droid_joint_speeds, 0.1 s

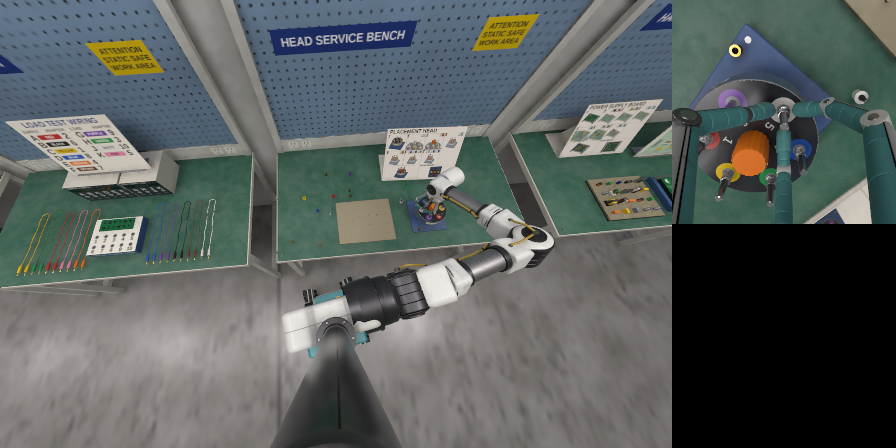R joints 3 90 -29 104 83 -63 16, 393 -597 109, 2 1 -100, 100 -1 2, 21, tips 0 -17 199, 14 8 199, -15 8 200. Torso joints 481. Base. Camera 29 -28 1180, 35 -9 -93, -26 -96 -1

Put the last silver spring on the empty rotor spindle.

[0.12, 0.19, 0.11, 0.30, 0.13, -0.18, 0.21, 0.86, 0.000, 0.000, 0.000, 0.000, 0.000, 0.000, 0.000, 0.000, 0.000, 0.000, 0.000, 0.000, 0.00]
